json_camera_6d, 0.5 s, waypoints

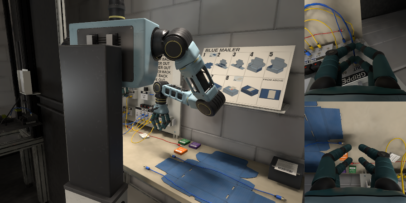R 44 141 1043, -2 98 21, -76 -15 63, 15, tips 19 -16 131, 19 15 131, -19 16 131, -19 -15 131. L -228 -48 1457, -8 87 49, -61 -43 67, 0, tips 19 7 130, 19 -5 130, -19 -6 130, -19 4 130. Base. Camera 520, 2 -98 -21
{"right": {"position": [0.044, 0.141, 1.043], "rotation": [-0.648, 0.144, -0.748, -0.761, -0.150, 0.631], "gripper": 0.015, "thumb": [0.019, -0.016, 0.131], "index": [0.019, 0.015, 0.131], "middle": [-0.019, 0.016, 0.131], "ring": [-0.019, -0.015, 0.131]}, "left": {"position": [-0.228, -0.048, 1.457], "rotation": [-0.791, 0.241, -0.562, -0.606, -0.435, 0.666], "gripper": 0.000, "thumb": [0.019, 0.007, 0.130], "index": [0.019, -0.005, 0.130], "middle": [-0.019, -0.006, 0.130], "ring": [-0.019, 0.004, 0.130]}, "base": [0.000, 0.000, 0.000]}

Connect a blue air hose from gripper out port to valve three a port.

{"right": {"position": [0.045, 0.141, 1.045], "rotation": [-0.648, 0.142, -0.748, -0.761, -0.150, 0.631], "gripper": 0.015, "thumb": [0.019, -0.015, 0.131], "index": [0.019, 0.016, 0.131], "middle": [-0.019, 0.015, 0.131], "ring": [-0.019, -0.015, 0.131]}, "left": {"position": [-0.221, -0.049, 1.462], "rotation": [-0.787, 0.247, -0.566, -0.612, -0.432, 0.663], "gripper": 0.000, "thumb": [0.019, 0.001, 0.128], "index": [0.019, 0.002, 0.126], "middle": [-0.019, 0.002, 0.126], "ring": [-0.019, -0.002, 0.127]}, "base": [0.000, 0.000, 0.000]}
